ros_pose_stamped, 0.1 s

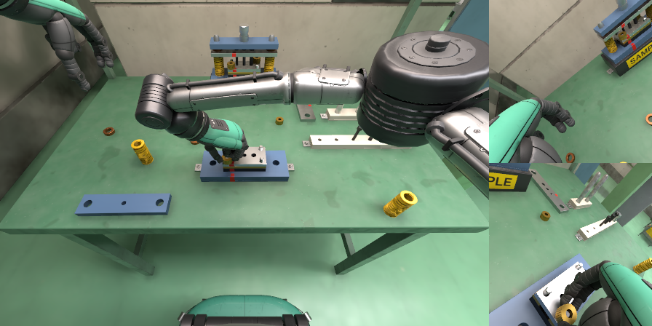R 460 45 75, 2 1 -100, 39 -92 0, 17, tips 13 31 124, 24 62 125, 5 64 126, -10 42 56, -22 42 51. L 517 287 259, -1 1 -100, -100 0 1, 71, tips 15 -4 124, 24 -89 125, 6 -89 125, -10 -40 66, -21 -39 59. Base. Head 0 44. Camera 139 0 458, 62 0 -79, 0 -100 0
right_pose: {position: {x: 0.4602, y: 0.0452, z: 0.0754}, orientation: {x: -0.980, y: -0.199, z: -0.010, w: 0.004}}
right_gripper: {position: 0.0173}
right_thumb: {thumb_x: 0.0132, thumb_y: 0.0306, thumb_z: 0.1238}
right_index: {index_x: 0.0238, index_y: 0.0621, index_z: 0.1247}
right_middle: {middle_x: 0.0054, middle_y: 0.0639, middle_z: 0.1257}
right_ring: {ring_x: -0.0099, ring_y: 0.0424, ring_z: 0.0559}
right_little: {little_x: -0.0219, little_y: 0.0418, little_z: 0.0509}
left_pose: {position: {x: 0.5169, y: 0.2869, z: 0.2592}, orientation: {x: 0.708, y: -0.706, z: -0.007, w: 0.002}}
left_gripper: {position: 0.0706}
left_thumb: {thumb_x: 0.0152, thumb_y: -0.0037, thumb_z: 0.1243}
left_index: {index_x: 0.0236, index_y: -0.0893, index_z: 0.1253}
left_middle: {middle_x: 0.0059, middle_y: -0.0893, middle_z: 0.1254}
left_ring: {ring_x: -0.0102, ring_y: -0.0405, ring_z: 0.0660}
left_little: {little_x: -0.0211, little_y: -0.0393, little_z: 0.0592}
base: {forward: 0.0000, left: 0.0000, turn_left: 0.000}
head: {pan: 0.001, tilt: 0.771}

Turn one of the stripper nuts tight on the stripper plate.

right_pose: {position: {x: 0.4592, y: 0.0453, z: 0.0761}, orientation: {x: -1.000, y: -0.008, z: -0.002, w: 0.004}}
right_gripper: {position: 0.0025}
right_thumb: {thumb_x: 0.0192, thumb_y: 0.0503, thumb_z: 0.1169}
right_index: {index_x: 0.0225, index_y: 0.0535, index_z: 0.1223}
right_middle: {middle_x: 0.0054, middle_y: 0.0528, middle_z: 0.1212}
right_ring: {ring_x: -0.0107, ring_y: 0.0432, ring_z: 0.0551}
right_little: {little_x: -0.0216, little_y: 0.0418, little_z: 0.0508}
left_pose: {position: {x: 0.5171, y: 0.2869, z: 0.2598}, orientation: {x: 0.708, y: -0.707, z: -0.006, w: 0.003}}
left_gripper: {position: 0.0705}
left_thumb: {thumb_x: 0.0152, thumb_y: -0.0040, thumb_z: 0.1243}
left_index: {index_x: 0.0236, index_y: -0.0894, index_z: 0.1252}
left_middle: {middle_x: 0.0059, middle_y: -0.0895, middle_z: 0.1254}
left_little: {little_x: -0.0215, little_y: -0.0393, little_z: 0.0586}
base: {forward: 0.0002, left: 0.0001, turn_left: 0.000}
